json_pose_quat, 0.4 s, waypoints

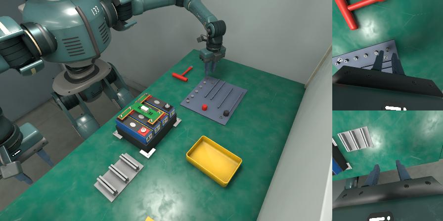R 400 -372 991, 0 0 -100, 8 -100 0, 46. L 426 405 860, -1 0 -100, 42 91 -1, 23. Base. Camera 791 -312 1425, -47 49 -73, 76 65 -4
{"right": {"position": [0.400, -0.372, 0.991], "rotation": [0.002, 0.999, 0.041, 0.000], "gripper": 0.046}, "left": {"position": [0.426, 0.405, 0.860], "rotation": [0.004, -0.215, -0.977, 0.002], "gripper": 0.023}, "base": [0.000, 0.000, 0.000]}

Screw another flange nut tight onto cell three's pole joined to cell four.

{"left": {"position": [0.426, 0.404, 0.830]}}
